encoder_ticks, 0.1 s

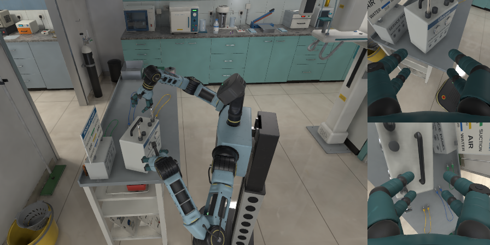R joints 106 20 -67 74 -101 103 -125, 573 -80 1236, 41 7 -91, 91 -8 40, 45, tips 19 -30 131, 19 31 131, -19 31 131, -19 -31 131. L joints -1 63 41 135 -69 81 -97, 383 239 1185, 49 -67 -56, -78 -62 7, 63, tips 19 39 131, 19 -41 131, -19 -41 131, -19 41 131. Torso joints 705. Base. Camera 88 916 1928, 18 -78 -60, -98 -22 -1
3256,2277,1281,2886,904,3223,630,45,19,-30,131,19,31,131,-19,31,131,-19,-31,131,2038,2770,2511,3579,1262,2974,942,63,19,39,131,19,-41,131,-19,-41,131,-19,41,131,705,0,0,2048

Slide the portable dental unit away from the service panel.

3230,2195,1234,2778,902,3231,596,45,19,-30,131,19,31,132,-19,31,132,-19,-31,132,1970,2796,2381,3602,1112,2845,953,43,19,27,131,19,-30,131,-19,-30,131,-19,30,131,704,0,0,2048
